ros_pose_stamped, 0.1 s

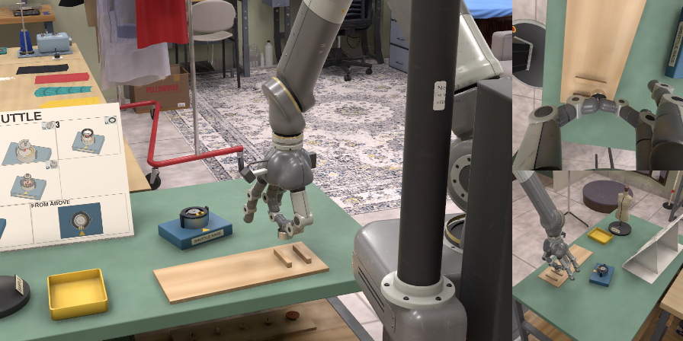R 482 210 68, 4 2 -100, 93 36 5, 0, tips 0 -10 156, 30 95 176, 0 10 159, -30 95 176. Camera -808 477 678, 93 -15 -35, -17 -99 -2
pose: {position: {x: 0.4825, y: 0.2099, z: 0.0682}, orientation: {x: 0.564, y: 0.825, z: 0.020, w: 0.013}}
gripper: {position: 0.0000}
thumb: {thumb_x: 0.0000, thumb_y: -0.0095, thumb_z: 0.1563}
index: {index_x: 0.0303, index_y: 0.0946, index_z: 0.1762}
middle: {middle_x: 0.0000, middle_y: 0.0104, middle_z: 0.1588}
ring: {ring_x: -0.0303, ring_y: 0.0951, ring_z: 0.1763}

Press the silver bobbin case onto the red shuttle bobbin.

pose: {position: {x: 0.5110, y: 0.2419, z: 0.0872}, orientation: {x: 0.557, y: 0.830, z: 0.024, w: 0.014}}
thumb: {thumb_x: 0.0000, thumb_y: 0.0052, thumb_z: 0.1463}
index: {index_x: 0.0303, index_y: 0.0945, index_z: 0.1762}
middle: {middle_x: 0.0000, middle_y: -0.0152, middle_z: 0.1407}
ring: {ring_x: -0.0303, ring_y: 0.0959, ring_z: 0.1758}
